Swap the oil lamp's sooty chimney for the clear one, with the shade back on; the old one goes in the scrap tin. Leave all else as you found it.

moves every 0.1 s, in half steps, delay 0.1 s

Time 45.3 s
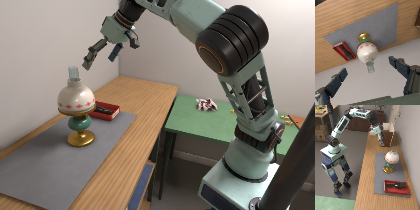C527 R451548418449584519465500406137e535508334

hold
hold
hold
hold
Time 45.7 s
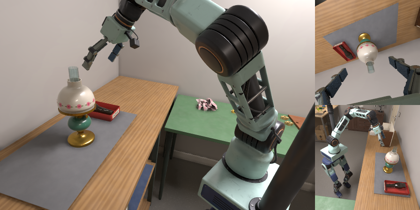C527 R451548418449584519465500406137e535508334

done
